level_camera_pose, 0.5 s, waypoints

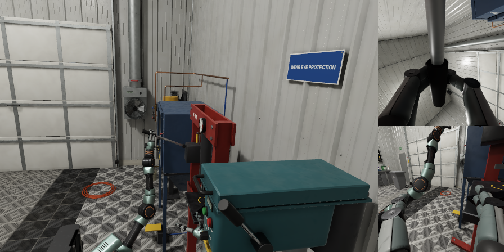R 31 877 1169, -63 -7 78, 78 -3 63, 126, tips 0 -75 146, 12 74 147, -12 74 147. L -257 459 1596, -2 -78 63, -42 58 70, 0, tips 0 2 142, 12 -1 144, -12 -4 143. Camera 901, 1 25 97, 100 -4 0
R508719542437493578578497563126t500500500i500500500m500500500 L436615649498422563458558570000t500500500i500500500m500500500

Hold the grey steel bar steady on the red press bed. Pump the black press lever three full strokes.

R508720542437493577578499563126t500501500m500498500 L431638646478423559474563573000t500478486i500517490m500514492
